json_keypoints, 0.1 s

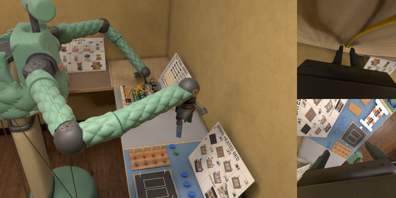R 730 -595 434, 0 0 -100, -65 -76 0, 110. L 702 628 19, -18 80 -57, -98 -22 1, 22. Base. Camera 379 -1513 1246, 16 81 -56, 98 -18 2
{"right": {"points": [729.7, -595.1, 554.3, 771.6, -545.4, 434.3, 687.7, -644.7, 434.3]}, "left": {"points": [723.8, 532.5, 88.0, 681.4, 623.6, 19.2, 722.0, 632.8, 18.9]}, "base": [0.0, 0.0, 0.000]}

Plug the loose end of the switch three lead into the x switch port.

{"right": {"points": [729.2, -595.9, 553.7, 771.0, -546.2, 433.7, 687.1, -645.5, 433.7]}, "left": {"points": [723.0, 534.6, 81.4, 680.8, 625.7, 12.4, 721.5, 634.8, 12.1]}}
